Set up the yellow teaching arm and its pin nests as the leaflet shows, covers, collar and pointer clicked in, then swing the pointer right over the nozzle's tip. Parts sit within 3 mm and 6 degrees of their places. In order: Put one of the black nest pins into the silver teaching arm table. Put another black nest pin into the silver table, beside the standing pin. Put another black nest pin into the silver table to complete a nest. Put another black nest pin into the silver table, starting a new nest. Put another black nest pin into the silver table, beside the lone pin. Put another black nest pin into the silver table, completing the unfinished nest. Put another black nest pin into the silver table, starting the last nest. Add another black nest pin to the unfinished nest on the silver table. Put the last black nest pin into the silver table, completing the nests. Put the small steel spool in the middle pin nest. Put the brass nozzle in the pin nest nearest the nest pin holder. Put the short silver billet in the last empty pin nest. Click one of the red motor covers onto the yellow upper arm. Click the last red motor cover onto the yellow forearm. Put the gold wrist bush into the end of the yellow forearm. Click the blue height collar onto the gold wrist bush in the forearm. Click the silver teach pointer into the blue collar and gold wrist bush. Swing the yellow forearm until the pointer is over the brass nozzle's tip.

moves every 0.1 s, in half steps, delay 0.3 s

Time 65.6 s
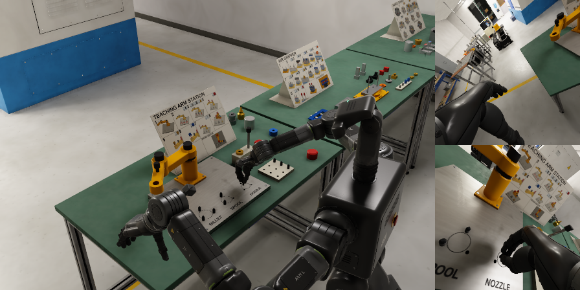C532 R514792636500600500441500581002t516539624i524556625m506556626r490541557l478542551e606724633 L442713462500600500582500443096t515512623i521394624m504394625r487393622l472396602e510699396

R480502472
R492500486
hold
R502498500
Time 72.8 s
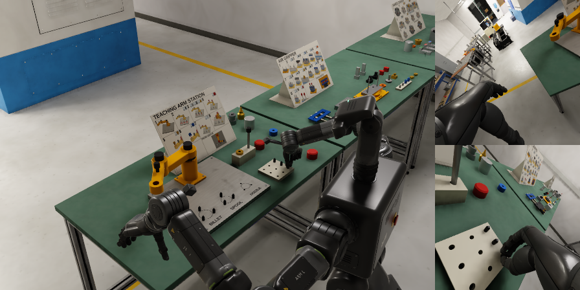C532 R569799674500600500533500595002t515537624i524554626m505555625r490540562l479539556e633723634 L443713462500600500582500443096t515512623i521394624m504394625r487393622l472396602e510699396

R453460467500468500500
R431478451500464500500r500501497l500501498
R411496437500462500500
R407504435500462500500
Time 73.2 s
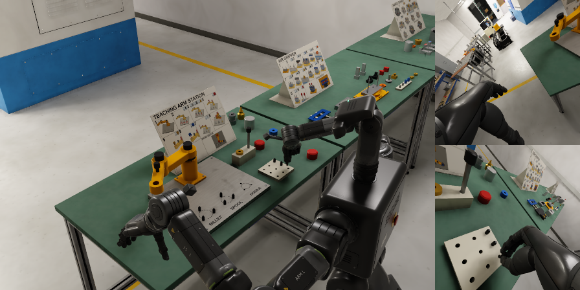C532 R567791672500600500523500597002t515537624i524554626m505555625r491540559l479539554e636720634 L443713462500600500582500443096t515512623i521394624m504394625r487393622l472396602e510698396

R405508433500460500500i498494497r499501499l500501499e440502505
R407508433500460500500e442502503
R407508433500458500500
R409508433500460500500r500502499l500501499
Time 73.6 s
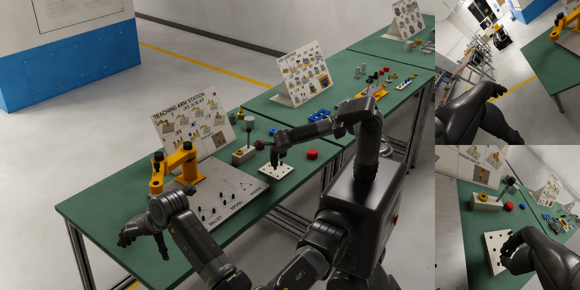C532 R550790660500600500497500600002t515537624i524554626m505555625r491541557l479540552e629721635 L443713462500600500582500443096t515512623i521394624m504394625r487393622l472396602e510698396

R409508433500462502500
R411508435498464502500
R427506447500468500500t500510496
R447504463500472500500t500509497
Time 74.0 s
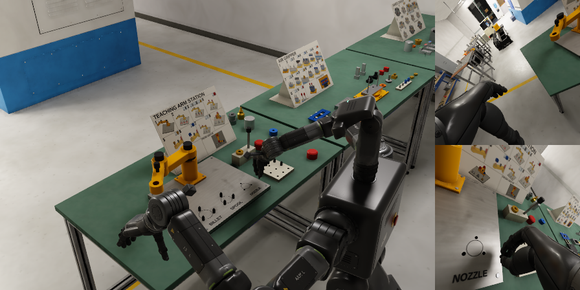C532 R531792647501600500470500595002t515537624i524554625m505555625r490543556l478542551e616722635 L443713462500600500582500443096t515512623i521394624m504394625r487393622l472396602e510699396

R472502478500482502500
R488500490500490502500i499495498
hold
hold
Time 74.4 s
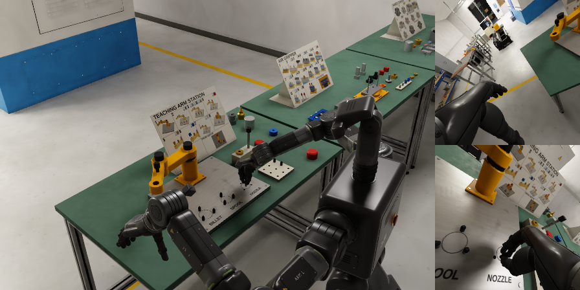C532 R517794637501600500450500587002t515537624i524554625m505555625r490543556l478542551e605724633 L442714462500600500582500443096t515512623i521394624m504394625r487393622l472396602e510699396

hold
hold
hold
hold
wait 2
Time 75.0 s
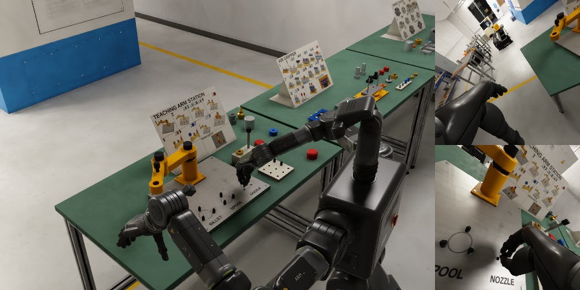C532 R516794636500600500448500586002t515537624i524554625m505555625r490543556l478542551e604724633 L442713462500600500582500443096t515512623i521394624m504394625r487393622l472396602e510699396

R504502500
R504506498
R504508498
R502510498
R502510500
R502512500
R502512500
